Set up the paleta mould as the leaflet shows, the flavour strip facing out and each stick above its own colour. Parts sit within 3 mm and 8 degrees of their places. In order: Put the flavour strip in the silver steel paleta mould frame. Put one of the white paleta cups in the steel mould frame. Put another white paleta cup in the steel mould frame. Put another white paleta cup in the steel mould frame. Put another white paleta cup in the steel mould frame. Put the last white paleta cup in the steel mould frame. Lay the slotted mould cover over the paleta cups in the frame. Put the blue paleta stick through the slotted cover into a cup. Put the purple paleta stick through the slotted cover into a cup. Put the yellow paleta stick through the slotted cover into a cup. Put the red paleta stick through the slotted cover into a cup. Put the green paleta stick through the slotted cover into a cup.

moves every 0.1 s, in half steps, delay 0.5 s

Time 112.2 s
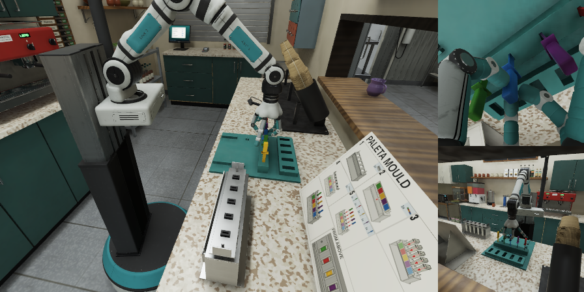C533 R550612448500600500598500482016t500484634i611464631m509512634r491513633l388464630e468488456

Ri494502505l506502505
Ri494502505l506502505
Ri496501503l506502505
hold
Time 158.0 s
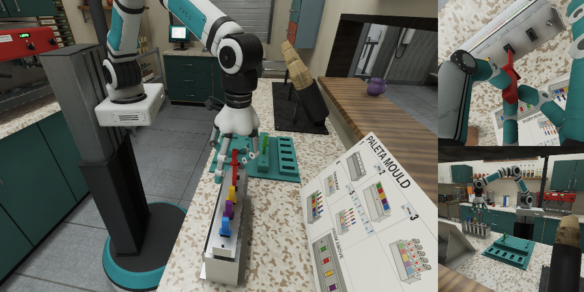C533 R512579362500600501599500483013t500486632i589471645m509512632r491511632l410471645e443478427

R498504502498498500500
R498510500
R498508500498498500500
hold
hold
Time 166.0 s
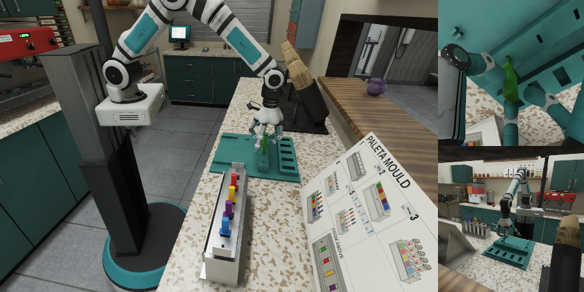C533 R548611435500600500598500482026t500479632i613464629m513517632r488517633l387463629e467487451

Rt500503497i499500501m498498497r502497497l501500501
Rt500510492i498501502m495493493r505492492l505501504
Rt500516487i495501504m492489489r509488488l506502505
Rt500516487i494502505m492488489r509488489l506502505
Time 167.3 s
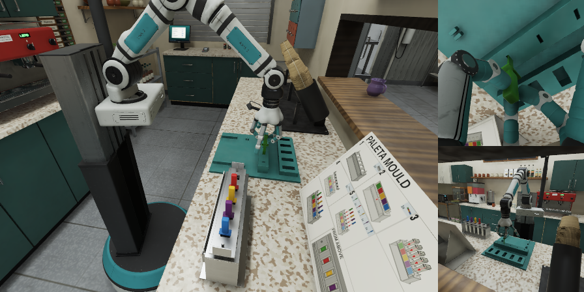C533 R548611435500600500598500482013t500486632i601467638m509512632r492512632l400467639e467488451

R486406477500502500500i495502503
R475416455
R463440433
R454464417
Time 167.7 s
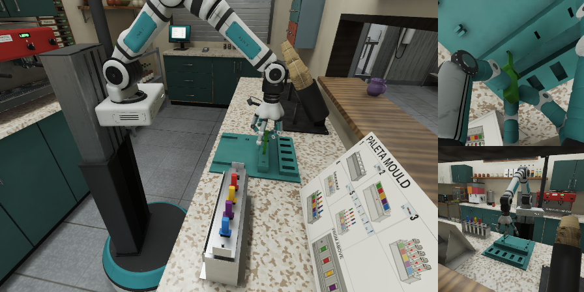C533 R548602435500600500598500482013t500486632i594469642m509512632r492512632l408470644e463484451

R448476412
R449478410
R449478410502500500500
R448478412
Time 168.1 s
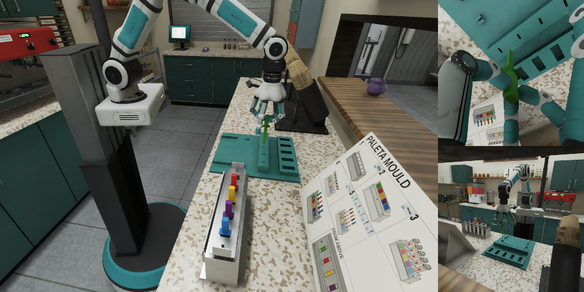C533 R543585426501600500598499481013t500486632i590471645m509512632r492512632l410471645e454477450

R448478412
R450478412
R450476412
R450480414
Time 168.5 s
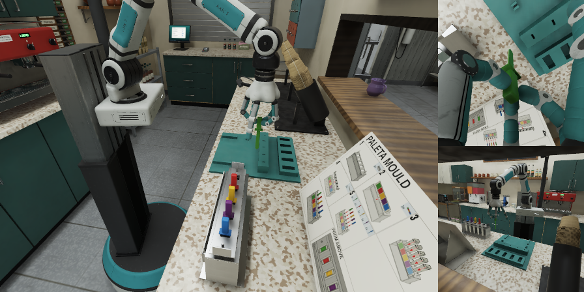C533 R532580406501600501598500481013t500486632i589471645m509512632r492512632l411471645e447474444

R458490428
R467502445
R479514468500500502500
R490518488
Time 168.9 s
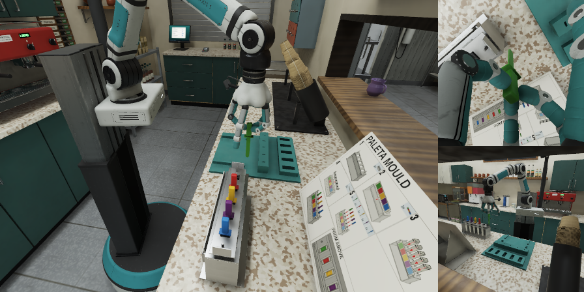C533 R521575387500600502598500481013t500486632i589471645m509512632r492512632l411471645e442473438

R496512499
R498502502
hold
hold
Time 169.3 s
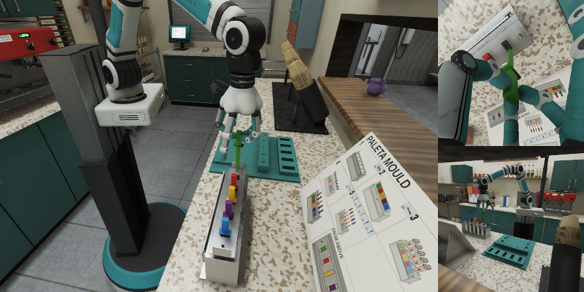C533 R514575374500600502598500482013t500486632i589471645m509512632r492512632l411471645e441474433

hold
hold
R497498504
hold
hold
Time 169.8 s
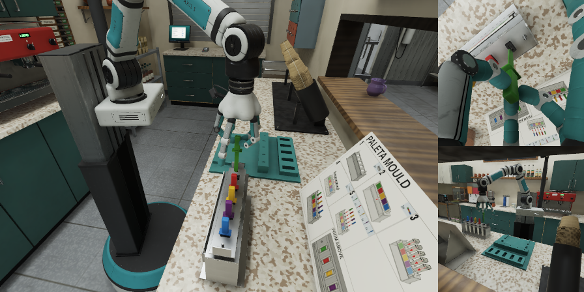C533 R513577374500600501598501481013t500486632i589471645m509512632r492512632l411471645e441475433

hold
R498502502498498498500
R498506502498496498500
R498510502498496500500
R498512502
R498514502
R498516502
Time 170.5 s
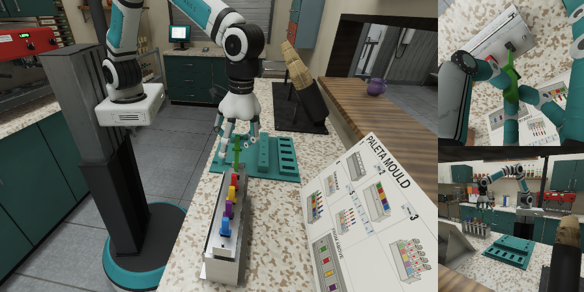C533 R514578374500600501598500482013t500486632i589471645m509512632r492512632l411471645e441474433

R498516502
R498514502
hold
hold
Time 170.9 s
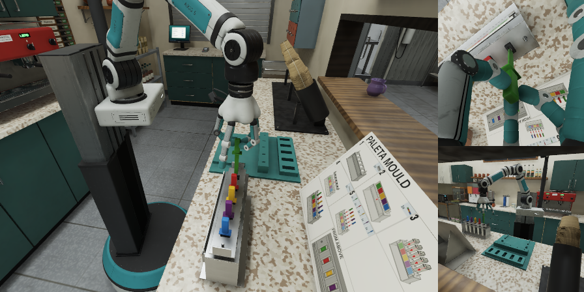C533 R514581374500600500599500484013t500486632i589471645m509512632r492512632l411471645e442475433

hold
R496514501
R496532499
R498546500
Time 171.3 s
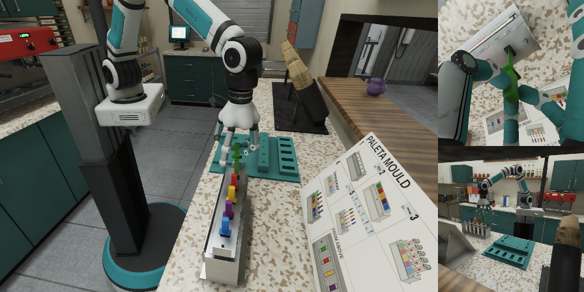C533 R514584374500600500599500484013t500486632i589471645m509512632r492512632l411471645e443476432

R498552500500500498500
R498548502
R498538502
R496526501
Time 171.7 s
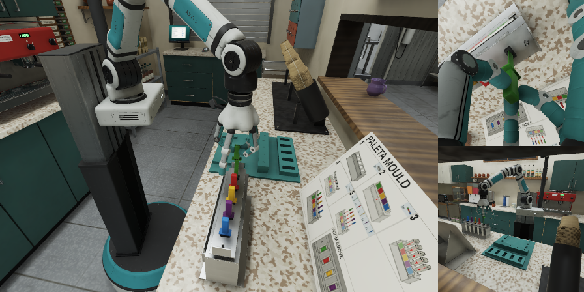C533 R513587374500600500599500484013t500486632i589471645m509512632r492512632l411471645e444477431

R496516501t500512490m494491493r506490492
R498508502t500504497m498497498r502496498
Rt500499500m500501500r500500501
Rr500501500
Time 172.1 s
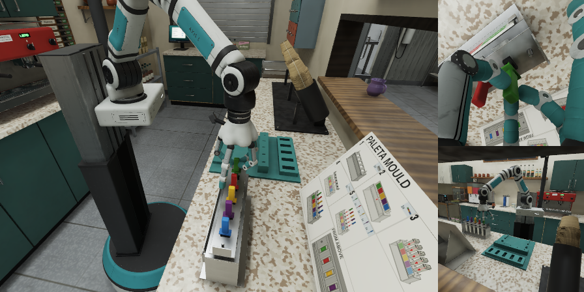C533 R514598374501600500599499484013t500486632i589471645m509512632r492512632l411471645e447480428

Rt500499500m501501500r499501500
Rr499501499
Rt500498499m501501499r499502499
hold
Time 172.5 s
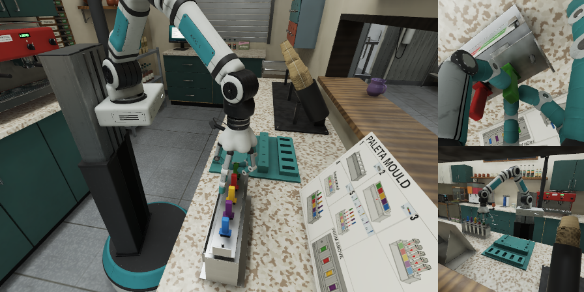C533 R514601374501600500599499484015t500485632i589471645m509513632r491512633l411471645e448481427

hold
Rt500499500i511496494m500500501l489497494
Rt500499501i513495492m500500501l484495490
Ri516495489r499500501l484495489
Ri512496491l488496491
R498494502i510497493l491497493
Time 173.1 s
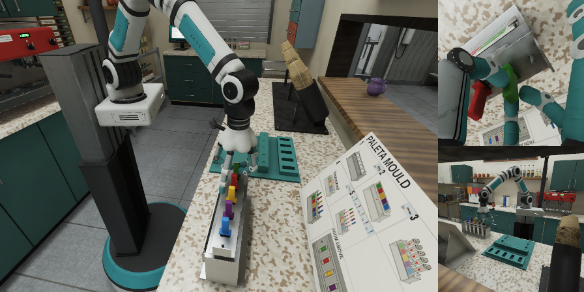C533 R514601374501600500599499484020t500482632i589471645m510514631r490515632l411471645e448481427

R498478502i506498495l494498495
R496458501i504499497
R494434501i502499498
R489416502m501501500l498499498
